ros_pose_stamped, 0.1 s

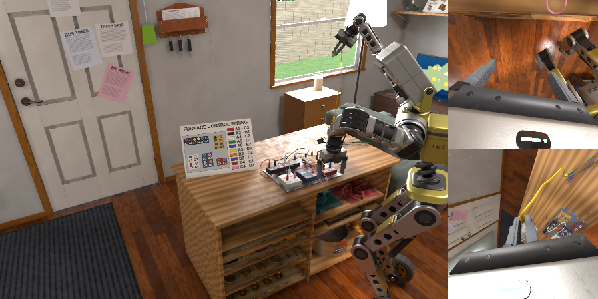R 490 -414 600, 53 -8 -85, -85 0 -53, 11. L 331 190 169, 0 0 -100, -72 -70 0, 110. Base. Camera 78 1572 990, 46 -77 -45, -87 -49 -5
right_pose: {position: {x: 0.4899, y: -0.4141, z: 0.5997}, orientation: {x: -0.672, y: 0.687, z: -0.222, w: 0.166}}
right_gripper: {position: 0.0106}
left_pose: {position: {x: 0.3305, y: 0.1903, z: 0.1695}, orientation: {x: -0.922, y: 0.388, z: -0.001, w: 0.002}}
left_gripper: {position: 0.1100}
base: {forward: 0.0000, left: 0.0000, turn_left: 0.000}

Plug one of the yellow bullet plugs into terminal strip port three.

right_pose: {position: {x: 0.4898, y: -0.4141, z: 0.5998}, orientation: {x: -0.672, y: 0.687, z: -0.222, w: 0.166}}
right_gripper: {position: 0.0000}
base: {forward: 0.0000, left: 0.0001, turn_left: 0.000}
